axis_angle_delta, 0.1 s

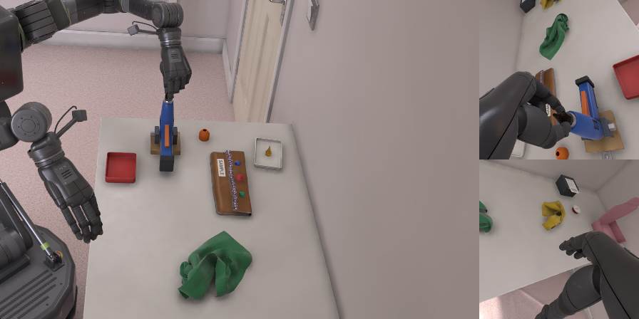R 603 -120 302, 0 0 -100, 100 0 0, 96, tips 15 -12 123, 21 106 124, 4 106 125, -13 107 122, -28 104 102. L 341 433 196, 0 0 -100, -87 49 0, 5, tips 15 -32 124, 16 -60 126, 7 -44 64, -10 -42 57, -22 -41 51. Base. Camera 1340 -701 1316, -40 63 -66, 77 63 13

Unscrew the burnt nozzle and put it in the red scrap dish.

right position: 0.0 0.0 0.0; rotation: 0.30 -0.94 -0.17 0.1
left position: 0.0 -0.1 0.0; rotation: 0.01 0.01 1.00 28.8; gripper: 0.0; thumb: 0.2 -1.3 -0.4; index: 0.3 1.5 -0.5; middle: 0.0 -0.1 -0.1; ring: -0.1 0.0 0.0; little: 0.0 0.0 0.0
base: 0.0 0.0 0.0
